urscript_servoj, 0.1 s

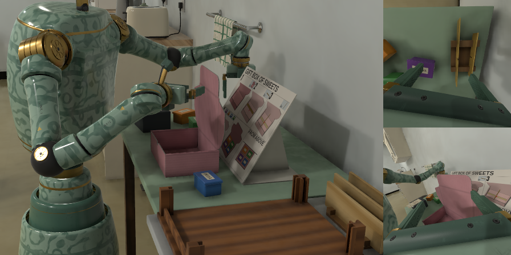R joints 29 36 -9 120 -92 72 -67, 454 -113 1050, 18 98 -7, 98 -18 2, 110. L joints 51 53 -18 78 108 -138 -21, 514 506 888, 2 -1 -100, 96 27 2, 110. Torso joints 270. Base. Camera 878 -1580 1412, -25 92 -30, 96 26 1
servoj([0.4993, 0.6272, -0.1572, 2.0979, -1.6036, 1.2570, -1.1659]) # right
rq_move(0) # right
servoj([0.8866, 0.9293, -0.3095, 1.3604, 1.8908, -2.4103, -0.3670]) # left
rq_move(0) # left
set_torso([0.270])
set_base([0.000, 0.000, 0.0000])

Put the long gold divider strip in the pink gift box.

servoj([0.4998, 0.6269, -0.1574, 2.0965, -1.6025, 1.2580, -1.1669]) # right
servoj([1.0332, 0.8715, -0.5233, 1.2370, 1.8246, -2.4333, -0.2505]) # left
